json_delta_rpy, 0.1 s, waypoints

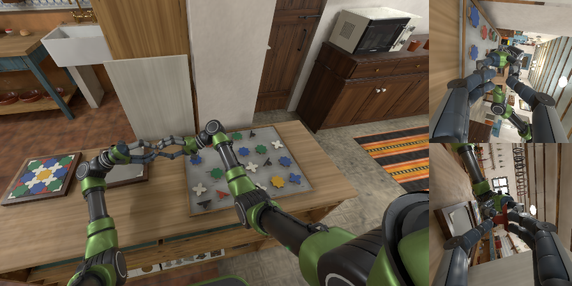R 619 92 947, -15 97 19, 7 -19 98, 24, tips 0 -21 145, 12 20 146, -12 19 147. L 614 124 956, 14 -97 -19, 6 -18 98, 16, tips 0 18 145, 12 -16 146, -12 -16 146. Base. Head -12 47. Camera 113 -15 1499, 66 -14 -73, -21 -98 0

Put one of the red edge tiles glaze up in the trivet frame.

{"right": {"position": {"x": -1.1, "y": 4.3, "z": 2.0}, "rotation": {"roll": 0.0, "pitch": 0.0, "yaw": -0.1}, "grip": 0.18, "index": {"index_x": 0.0, "index_y": 0.1, "index_z": 0.0}, "middle": {"middle_x": 0.0, "middle_y": 0.1, "middle_z": 0.0}}, "left": {"position": {"x": -0.1, "y": -0.9, "z": -0.1}, "grip": 0.01, "thumb": {"thumb_x": 0.0, "thumb_y": -13.1, "thumb_z": -4.8}, "index": {"index_x": 0.0, "index_y": 9.7, "index_z": -3.7}, "middle": {"middle_x": 0.0, "middle_y": 9.7, "middle_z": -3.8}}, "base": {"forward": -0.2, "left": -0.2, "turn_left": 0.0}, "head": {"pan": 0.3, "tilt": 0.0}}
